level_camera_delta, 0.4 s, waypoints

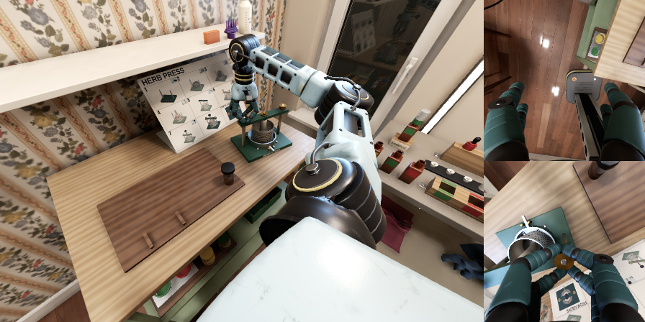R 7 387 582, 0 100 0, -99 0 -16, 0, tips 19 -11 130, 19 4 128, -19 11 130, -19 -3 128. L -411 305 -92, 0 100 0, 56 0 83, 112, tips 19 66 131, 19 -66 131, -19 -66 131, -19 66 131. Base. Head -56 47. Camera 550, 0 73 69, 100 0 0

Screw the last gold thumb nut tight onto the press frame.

R501479498500500500556t499479501i500539502m500521500r500462502 L501500499500500500500 B500500500
